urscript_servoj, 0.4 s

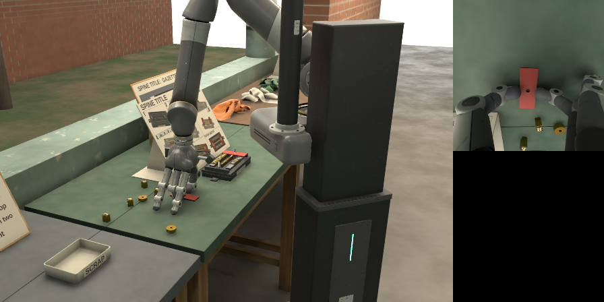R joints -57 42 5 128 -11 11 -69, 242 354 806, -2 2 -100, -71 71 3, 24, tips 0 -26 158, 30 112 167, 0 22 160, -30 114 166. Torso joints 815. Base. Camera -1080 676 1462, 88 -31 -35, -33 -94 0
servoj([-0.9998, 0.7341, 0.0793, 2.2340, -0.1919, 0.1953, -1.2073])
rq_move(215)
set_thumb([0.000, -0.026, 0.158])
set_index([0.030, 0.112, 0.167])
set_middle([0.000, 0.022, 0.160])
set_ring([-0.030, 0.114, 0.166])
set_torso([0.815])
set_base([0.000, 0.000, 0.0000])

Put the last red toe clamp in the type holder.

servoj([-1.0137, 0.7141, 0.0710, 2.2410, -0.1960, 0.2116, -1.2032])
rq_move(239)
set_thumb([0.000, -0.022, 0.157])
set_index([0.030, 0.111, 0.168])
set_middle([0.000, 0.017, 0.158])
set_ring([-0.030, 0.106, 0.171])
set_base([0.000, 0.000, 0.0003])
